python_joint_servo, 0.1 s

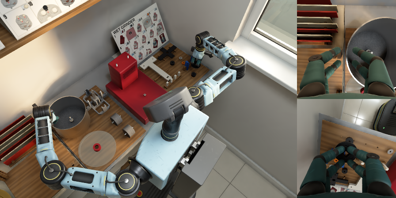R joints 72 111 -88 87 96 -75 -124, 262 -656 132, 0 -2 -100, -17 98 -2, 5, tips 20 -12 129, 19 10 129, -19 9 129, -19 -12 130. L joints 91 37 -95 70 -98 68 -60, 651 226 176, 34 -3 -94, -10 -99 0, 26, tips 19 21 131, 19 -21 131, -19 -21 131, -19 21 131. Torso joints 755. Base. Camera -95 334 1311, 31 -42 -85, -79 -61 1
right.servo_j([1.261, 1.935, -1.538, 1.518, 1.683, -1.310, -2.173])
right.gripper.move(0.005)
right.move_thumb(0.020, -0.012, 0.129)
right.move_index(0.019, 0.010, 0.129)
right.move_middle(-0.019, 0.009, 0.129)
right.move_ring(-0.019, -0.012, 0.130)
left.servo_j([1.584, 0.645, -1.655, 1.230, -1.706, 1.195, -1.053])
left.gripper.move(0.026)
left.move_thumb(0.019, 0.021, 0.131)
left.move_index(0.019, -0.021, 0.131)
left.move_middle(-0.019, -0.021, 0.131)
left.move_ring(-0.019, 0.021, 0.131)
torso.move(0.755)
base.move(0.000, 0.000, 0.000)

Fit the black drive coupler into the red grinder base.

right.servo_j([1.239, 1.959, -1.487, 1.778, 1.645, -1.323, -1.729])
right.gripper.move(0.000)
right.move_thumb(0.019, -0.009, 0.128)
right.move_index(0.019, 0.003, 0.126)
right.move_middle(-0.019, 0.002, 0.126)
right.move_ring(-0.019, -0.004, 0.127)
left.servo_j([1.585, 0.645, -1.656, 1.231, -1.707, 1.194, -1.052])
